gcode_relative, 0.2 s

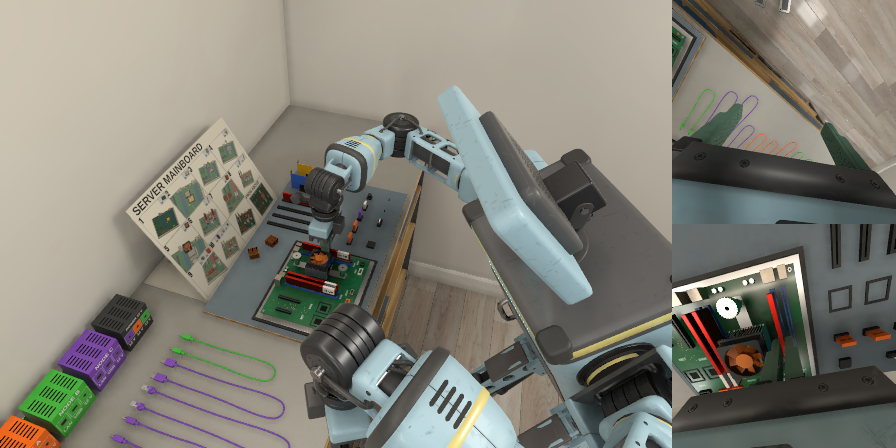R 454 -353 71, 0 0 -100, -49 -87 0, 5. L 526 199 299, 0 0 -100, 0 100 0, 110. Base. Camera 585 462 947, -14 -71 -69, -98 18 0

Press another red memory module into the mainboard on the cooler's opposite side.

T1 G91 G1 X-0.1 Y-0.2 Z-1.0 A0.4 B-0.6 C0.0 S0.0
